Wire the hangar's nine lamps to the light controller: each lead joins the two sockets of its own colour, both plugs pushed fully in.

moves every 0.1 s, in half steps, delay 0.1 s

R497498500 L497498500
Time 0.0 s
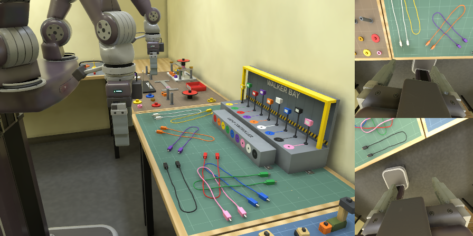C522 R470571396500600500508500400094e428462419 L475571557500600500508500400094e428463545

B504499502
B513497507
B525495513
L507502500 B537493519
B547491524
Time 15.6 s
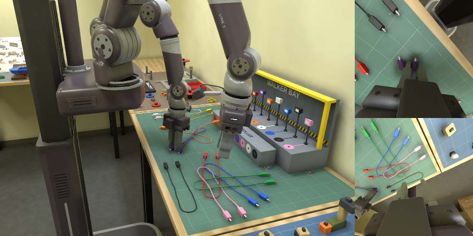C522 R529590408486599507489506401036e507472420 L498632492493599491425501566017e481509508

hold
L499500502500500500482
L499498502
hold
hold
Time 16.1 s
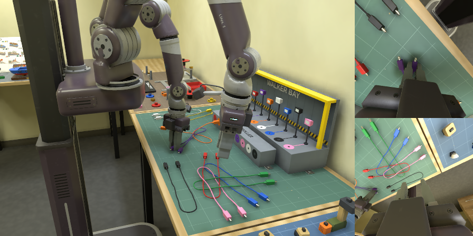C522 R529590408486599507489506401036e507472420 L498632492493599491425501566011e481509508

hold
hold
L500482500502486501500
L503464500502468501500
L513456499503450502500
L520456499504436505500
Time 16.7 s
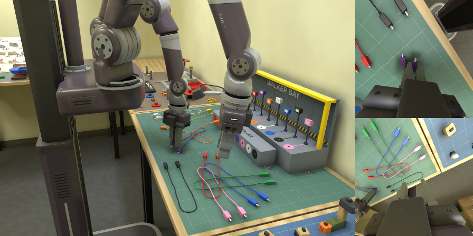C522 R529590408486599507489506401036e507472420 L499626492494599491412499548011e481503508

L526462498504430505500
L531468498503430502500
L536474498503430502500
L537480499502430501500
L540484499502428501500
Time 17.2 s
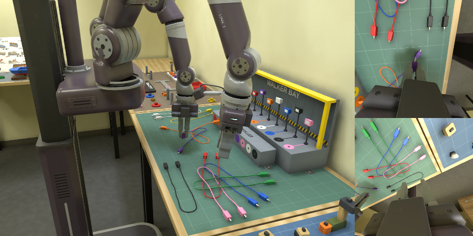C522 R529590408486599507489506401036e507472420 L508617491497600491401495484011e485496508

L543488498501428498500
L546490498501430498500
L547494499500430497500
L549498500500430497500
L553500501500428497500
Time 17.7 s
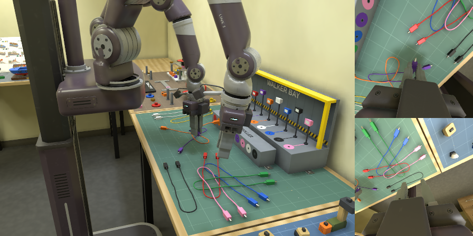C522 R529590408486599507489506401036e506472420 L521616491503600491432496426012e491496508

L556502500501428498500
L557506503501430498500
L558512504501430498500
L560516506502430497500
L556520508505434496500
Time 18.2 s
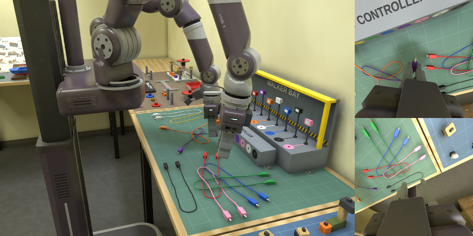C522 R529590408486599507489506401036e506472420 L538618492508600497492497400012e497503508

L550522509505442496500
L539522508502456497500
L527518507502470497500
L514510505501486498500
hold
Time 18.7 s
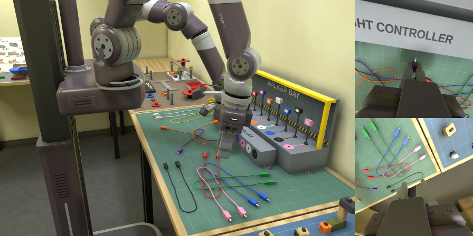C522 R529590408486599507489506401036e506472420 L547624494510599503528500404012e501512507

hold
hold
hold
L506500502500498500500
L514500500
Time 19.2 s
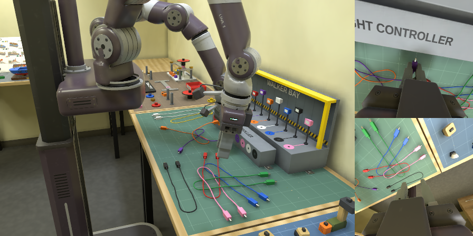C522 R529590408486599507489506401036e506472420 L548624494510599503528500404011e501513508

L516498502
L517496504
L514498508498500499500
L517498507
L521498508
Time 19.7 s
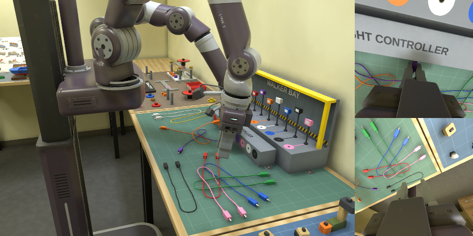C522 R529590408486599507489506401036e506472420 L553624495509600503528500404011e503515509

L527498507
L525498506
hold
hold
hold
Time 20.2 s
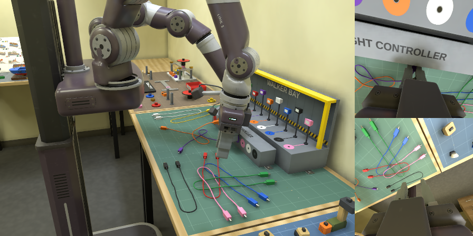C522 R528590408486599507489506401036e506472420 L554624496508600503528500404011e504517510

L506498502
L499496502501500496512
L496496502
hold
hold
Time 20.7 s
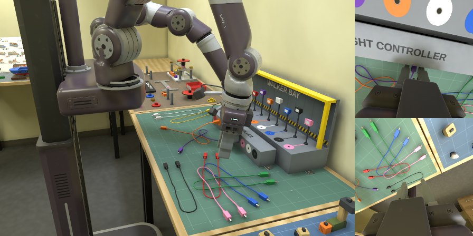C522 R529590409486599507489506401036e507472420 L555624496510600503529500404023e504516509

L496494499
L496480499
L494464501497498500500
L476448503491484506500
L453438504482470512500
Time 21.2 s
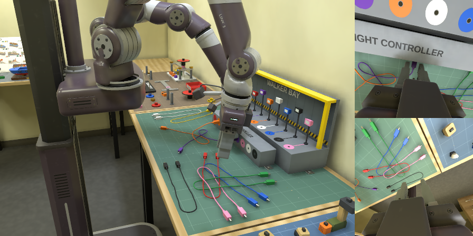C522 R529590408486599507489506401036e506472420 L552617496508600500533498406023e502509510

L422444506475458519500
L395460507472450526500
L381478502470448528500
L379494495472446529512
Re501500498 L378510485472448532500e473498525
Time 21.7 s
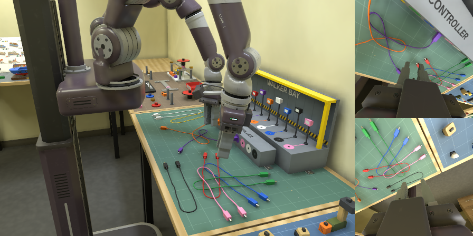C522 R529590409486599507489506401036e506472420 L526608495494597475572487431023e495493518

L384522477471450534500
L402534472471456534500
L425542471472462532500
L452544478480474525500
L473540486488486516500
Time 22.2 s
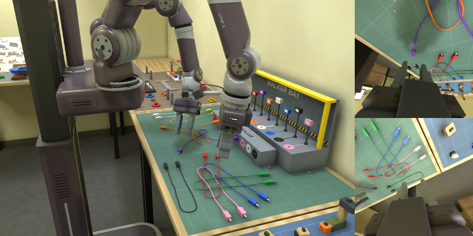C522 R529590409486599507489506401036e507472420 L504618488482584449593498464035e493504522

L486524495494494508500
hold
hold
hold
L504514498498502496490
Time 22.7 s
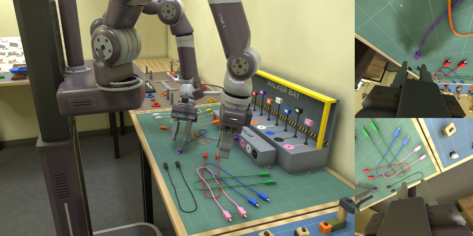C522 R529590408486599507489506401036e507472420 L502621487481582446594500467035e494507522

L510528497
L506534499
L500530500498500499500
L497522500
L499514502
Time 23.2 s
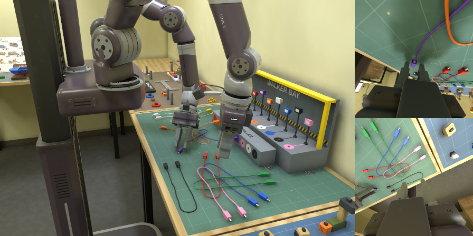C522 R529590408486599507489506401036e507472420 L504629486481582445594498466025e496515522

L499506502
hold
hold
L497500500501500498474
hold
hold
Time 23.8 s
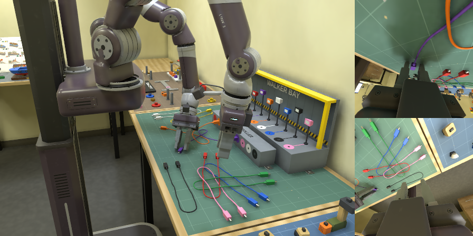C522 R529590408486599507489506401036e507472420 L504630486482582446594498466012e496516522

hold
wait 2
L489478502
L482456502504502498500
L480442508515504489500
L483434520528506478500
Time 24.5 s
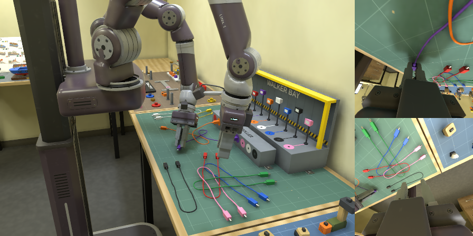C522 R529590409486599507489506401036e507472420 L502624486484584448594497465011e492507520

L496428537542508468500
L510426551551512463500
L529428567554514458500
L548434578557514454500
L569442586556516452500
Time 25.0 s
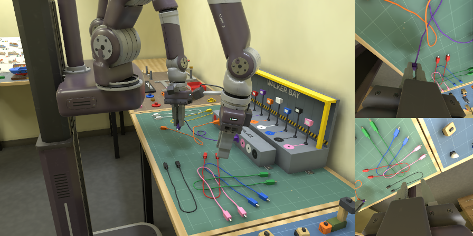C522 R529590408486599507489506401036e507472420 L505605499511599487587484453011e479481514

L589450590556518452500
L602462587558518456500
L613474580558516460500
L622486567556512466500
L627498553554510472500
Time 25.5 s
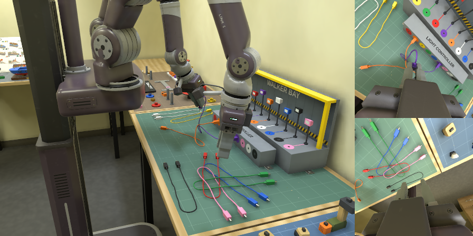C522 R529590408486599507489506401036e507472420 L531595522548582531572484432011e487483510

L628510534548508477500
L625516517540504482500
L614522505528502488500
L598526496515502493500
L576522490
